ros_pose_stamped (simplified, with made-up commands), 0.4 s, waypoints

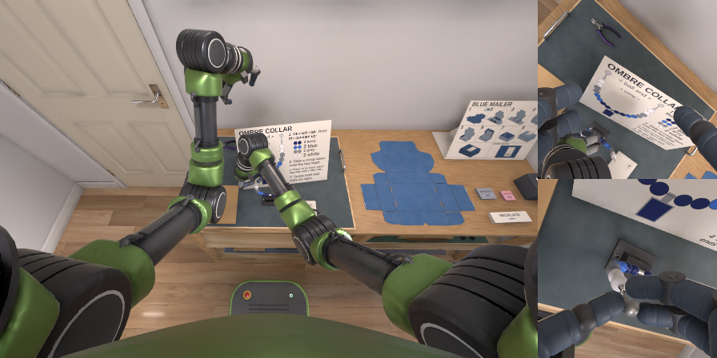R 540 63 981, 15 -22 -96, 54 -80 27, 4, tips 0 -11 130, 12 7 131, -12 13 131. L 666 97 1328, 41 7 -91, 56 -81 18, 72, tips 0 45 145, 12 -43 147, -12 -44 146. Base. Camera 102 2 1769, 50 1 -87, 1 -100 0
right_pose: {position: {x: 0.5404, y: 0.0628, z: 0.9813}, orientation: {x: 0.948, y: 0.288, z: 0.037, w: 0.130}}
right_gripper: {position: 0.0039}
right_thumb: {thumb_x: 0.0000, thumb_y: -0.0106, thumb_z: 0.1298}
right_index: {index_x: 0.0115, index_y: 0.0074, index_z: 0.1305}
right_middle: {middle_x: -0.0115, middle_y: 0.0133, middle_z: 0.1312}
left_pose: {position: {x: 0.6656, y: 0.0967, z: 1.3283}, orientation: {x: 0.928, y: 0.306, z: 0.210, w: 0.029}}
left_gripper: {position: 0.0719}
left_thumb: {thumb_x: 0.0000, thumb_y: 0.0455, thumb_z: 0.1451}
left_index: {index_x: 0.0115, index_y: -0.0431, index_z: 0.1466}
left_middle: {middle_x: -0.0115, middle_y: -0.0440, middle_z: 0.1464}
base: {forward: 0.0000, left: 0.0000, turn_left: 0.000}

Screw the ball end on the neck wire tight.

right_pose: {position: {x: 0.5404, y: 0.0626, z: 0.9810}, orientation: {x: 0.948, y: 0.288, z: 0.037, w: 0.130}}
right_gripper: {position: 0.0000}
right_thumb: {thumb_x: 0.0000, thumb_y: 0.0089, thumb_z: 0.1141}
right_index: {index_x: 0.0115, index_y: -0.0071, index_z: 0.1212}
right_middle: {middle_x: -0.0115, middle_y: -0.0047, middle_z: 0.1208}
left_pose: {position: {x: 0.6658, y: 0.0966, z: 1.3282}, orientation: {x: 0.928, y: 0.305, z: 0.210, w: 0.028}}
left_gripper: {position: 0.0717}
left_thumb: {thumb_x: 0.0000, thumb_y: 0.0452, thumb_z: 0.1451}
left_index: {index_x: 0.0115, index_y: -0.0430, index_z: 0.1466}
left_middle: {middle_x: -0.0115, middle_y: -0.0438, middle_z: 0.1464}
